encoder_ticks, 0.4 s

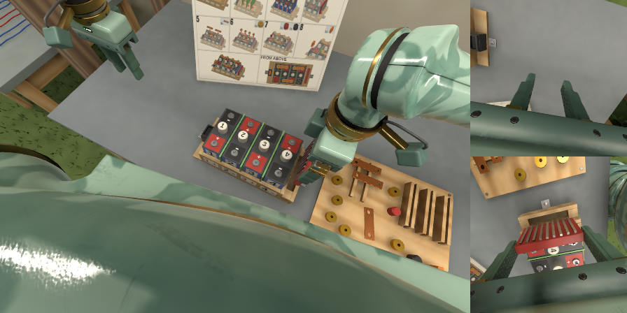R joints 82 29 -78 133 130 -129 67, 307 -86 150, 0 0 -100, -99 15 0, 99. L joints 91 80 -80 124 130 -115 74, 373 368 174, 0 0 -100, 13 99 0, 42. Torso joints 344. Base. Head 19 68. Camera 119 19 497, 36 12 -92, 32 -95 0
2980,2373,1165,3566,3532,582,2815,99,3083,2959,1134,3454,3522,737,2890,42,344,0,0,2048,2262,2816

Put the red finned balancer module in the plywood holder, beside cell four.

2939,2373,1171,3565,3509,560,2819,89,3083,2959,1134,3454,3522,737,2890,42,344,0,0,2048,2262,2816
